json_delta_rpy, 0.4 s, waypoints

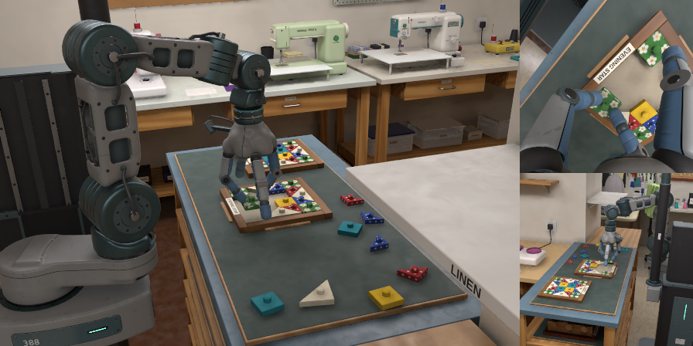R -3 427 73, 0 0 -100, -1 100 0, 21, tips 0 -21 158, 108 0 150, 0 19 158, -107 0 151. Base. Camera 991 192 547, -89 23 -39, 26 96 -4

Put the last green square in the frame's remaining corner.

{"arm": {"position": {"x": 1.4, "y": 0.4, "z": -2.5}, "rotation": {"roll": 0.0, "pitch": 0.1, "yaw": -0.1}, "grip": 0.04, "thumb": {"thumb_x": 0.0, "thumb_y": 5.4, "thumb_z": -2.3}, "index": {"index_x": -0.1, "index_y": 0.0, "index_z": 0.1}, "middle": {"middle_x": 0.0, "middle_y": -7.8, "middle_z": -3.4}, "ring": {"ring_x": -0.6, "ring_y": 0.0, "ring_z": -0.1}}, "base": {"forward": 0.2, "left": 0.0, "turn_left": 0.0}}
